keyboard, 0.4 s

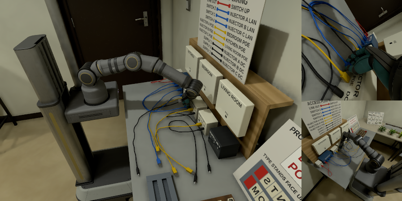R 163 662 862, 12 99 2, -21 1 98, 8, tips 13 30 104, 22 50 105, 5 50 105. Base. Camera 1455, -4 58 82, 100 7 0

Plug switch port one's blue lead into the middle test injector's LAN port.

> d5 x8
